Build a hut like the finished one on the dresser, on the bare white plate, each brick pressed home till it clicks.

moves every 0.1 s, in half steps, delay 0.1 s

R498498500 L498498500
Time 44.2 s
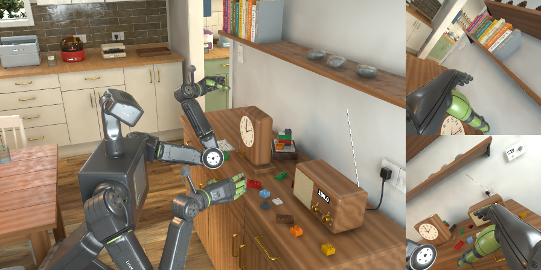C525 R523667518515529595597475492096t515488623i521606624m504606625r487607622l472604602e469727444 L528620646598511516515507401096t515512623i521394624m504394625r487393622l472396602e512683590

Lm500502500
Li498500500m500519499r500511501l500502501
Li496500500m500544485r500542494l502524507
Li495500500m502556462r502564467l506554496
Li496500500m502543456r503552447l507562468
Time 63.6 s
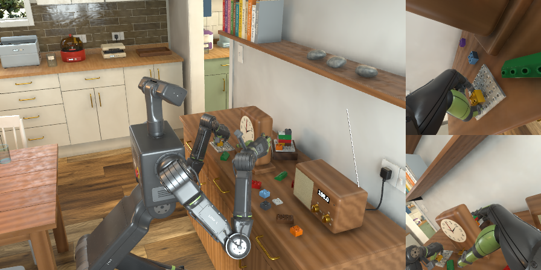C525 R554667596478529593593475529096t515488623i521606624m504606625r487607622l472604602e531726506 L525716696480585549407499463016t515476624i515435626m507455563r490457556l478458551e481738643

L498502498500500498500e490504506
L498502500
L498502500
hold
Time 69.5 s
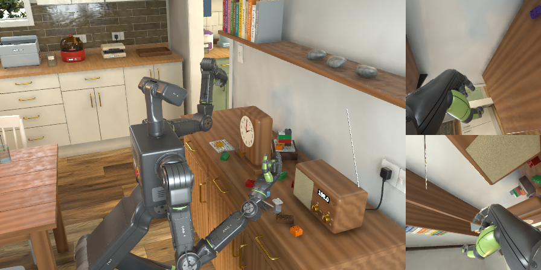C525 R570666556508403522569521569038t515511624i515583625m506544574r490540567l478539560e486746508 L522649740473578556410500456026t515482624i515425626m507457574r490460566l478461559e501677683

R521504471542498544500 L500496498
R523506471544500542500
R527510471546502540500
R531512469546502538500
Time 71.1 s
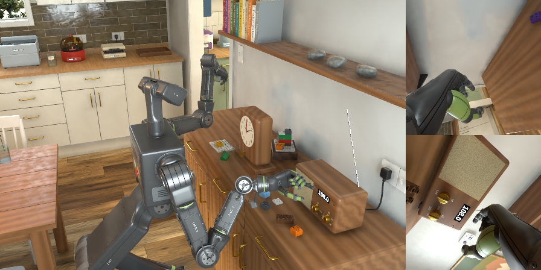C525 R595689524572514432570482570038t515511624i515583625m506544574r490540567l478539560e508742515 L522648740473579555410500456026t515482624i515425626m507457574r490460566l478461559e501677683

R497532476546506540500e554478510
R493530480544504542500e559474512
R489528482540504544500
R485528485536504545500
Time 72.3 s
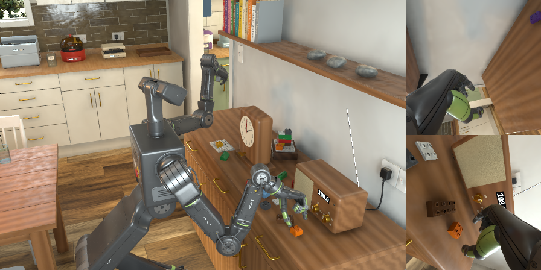C525 R587709517527585455585500552038t515511624i515583625m506544574r490540567l478539560e526734519 L522648740473579555410500456026t515482624i515425626m507457574r490460566l478461559e501677683

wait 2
R498498496
L500498496
hold
R498498498
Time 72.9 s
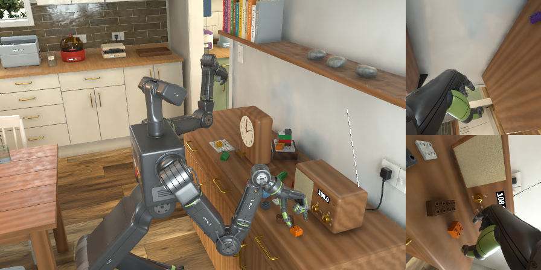C525 R587709517528585455585500552038t515511624i515583625m506544574r490540567l478539560e526734519 L522648740473579555410500456026t515482624i515425626m507457574r490460566l478461559e501677683

hold
Rt500502500i500499500
R498510502500504500500t500505500i500495500
R498528506500510500500
R498538506500512500500t500504500i500495500
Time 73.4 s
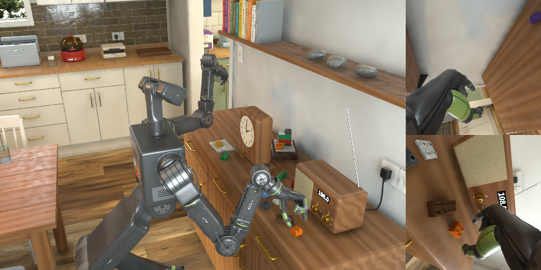C525 R587712517526585454587500549032t515514624i515580625m506544574r490540567l478539560e523735519 L522648740473579555410500456026t515482624i515425626m507457574r490460566l478461559e501677683

R498536504500508498500t500504500i500495500e466520495
R498528502500504498500i500495500e471516487
R498520500500502500500t500504500i500495500 L498496498
R498512498t500504500i500495500
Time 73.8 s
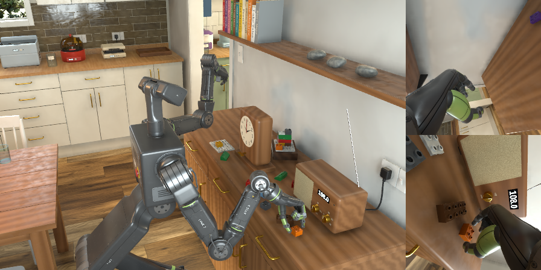C525 R587719518524585452589500545026t515518624i515574625m506544574r490540567l478539560e517739518 L522648740473579555410500456026t515482624i515425626m507457574r490460566l478461559e501677683

R498506498t500504500i500495500
R498502498t500504500i500495500
Rt500504500i500495500e497500486
R500500498t500504500i500495500
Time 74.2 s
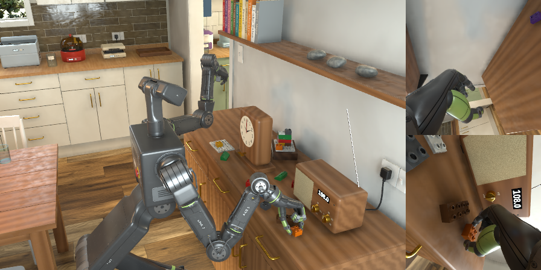C525 R587720518524585453589500545019t516523625i515569626m506544574r490540567l478539560e516739517 L522648740473579555410500456026t515482624i515425626m507457574r490460566l478461559e501677683

R500502498t500505500i500494500
Rt500503499i500496499r500500499
Rt500509498i501491498m500500498r500500497l501500498
Rt501514496i502486495m500500497l501500497
Rm500500497r500500497
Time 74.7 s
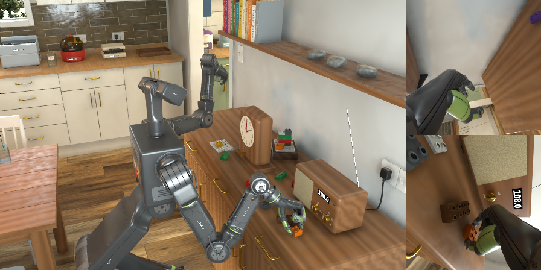C525 R587720518524585453589500545016t515524624i515566626m506544573r490540565l479539559e516739516 L522648740473579555410500456026t515482624i515425626m507457574r490460566l478461559e501677683

Rt501516497i502485496m500500497r500500497l501500497
R498488504500502498500m500500497r500500497
R496472512500504494500m500500497r500500497l501500498
R491460530498506488500m500500497r500500497l500500498
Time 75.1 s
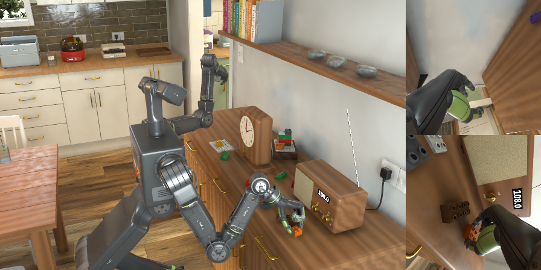C525 R587719519524584452590499544015t515525625i515566626m506544569r490540561l479539556e517739517 L522648740473579555410500456026t515482624i515425626m507457574r490460566l478461559e501677683

R482456553497510482500
R469454567497512482500m500500497r500501497l500500498
R457450572497512484500
R451448564498510488500t502515496m500500497l500501498e508490598
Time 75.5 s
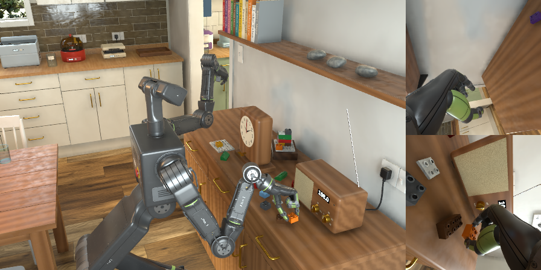C525 R582709531531580448592489538015t515525625i515566626m506544566r491540558l479539553e521737525 L522648740473579555410500456026t515482624i515425626m507457574r490460566l478461559e501677683

R450450552500508494500e488488645
R454454540500506500500m500501498r499501499e480478641
R459460528e480472609
R475476513500502502500m500501499r499501499l500501499e487480565
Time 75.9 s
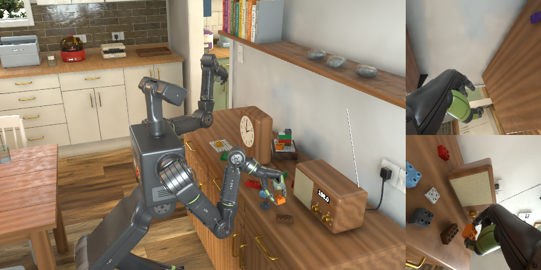C525 R572699542531578446593486533015t516525625i515566626m507545563r490541557l479540552e518733553 L522648740473579555410500456026t515482624i515425626m507457574r490460566l478461559e501677683

R490490502e495492526
R498498496500502500500
Rt501515496r500502499l500501500
hold
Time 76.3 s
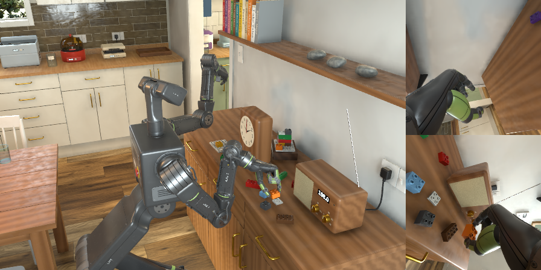C525 R570697544530579446594486532016t516525625i515566626m507545563r490542556l478541551e517732556 L522648740473579555410500456026t515482624i515425626m507457574r490460566l478461559e501677683

hold
hold
R500498498 B500504500
B500511500
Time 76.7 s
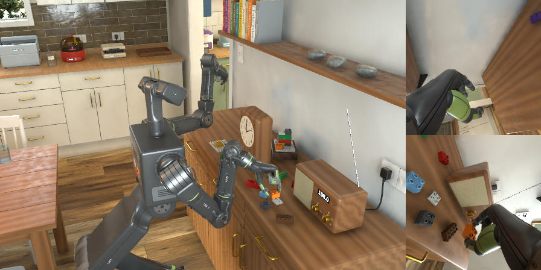C525 R570697544530579446594486532016t516525624i515566626m507545563r490543556l478542551e517732557 L522648740473579555410500456026t515482624i515425626m507457574r490460566l478461559e501677684

B500518500
B500525499
B500532499
B500538499
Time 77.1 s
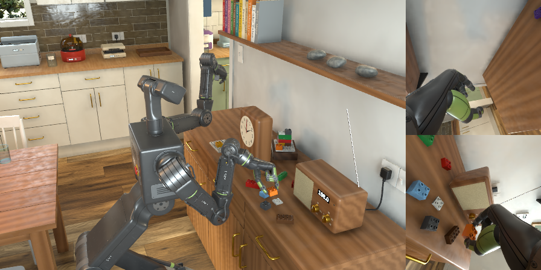C525 R567697552530579446594486532016t516525624i515566626m507545563r490543556l478542551e513732566 L520648748473579555410500457026t515482624i515425626m507457574r490460566l478461559e498677693

B500543500
B500548500
B500552499
B500556499
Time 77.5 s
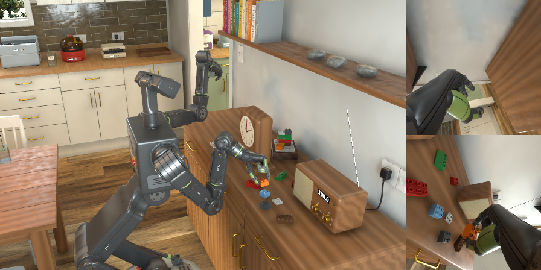C525 R561697570530579446594486532016t516525624i515566626m507545563r490543556l478542551e507732586 L513648767473579555410500457026t515482624i515425626m507457574r490460566l478461559e491677713

B499559499
B499561499
B500563499
B500564499
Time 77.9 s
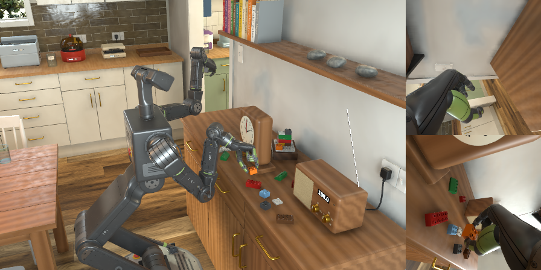C525 R551697595530579446594486531016t516525624i515566626m507545563r490543556l478542551e498732611 L505648792473579555410500457026t515482624i515425626m507457574r490460566l478461559e482677738

B500563499
B500562499
B500560499
B500558499
